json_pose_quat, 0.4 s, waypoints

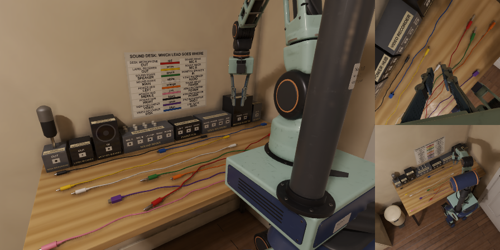R 425 -159 207, 6 -5 -100, -64 -77 0, 23. Base. Camera -237 444 437, 82 -43 -36, -47 -88 -2
{"arm": {"position": [0.425, -0.159, 0.207], "rotation": [0.015, 0.939, -0.341, 0.036], "gripper": 0.023}, "base": [0.000, 0.000, 0.000]}

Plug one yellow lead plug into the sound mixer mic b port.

{"arm": {"position": [0.468, -0.153, 0.139], "rotation": [0.038, 0.837, -0.543, 0.057]}}
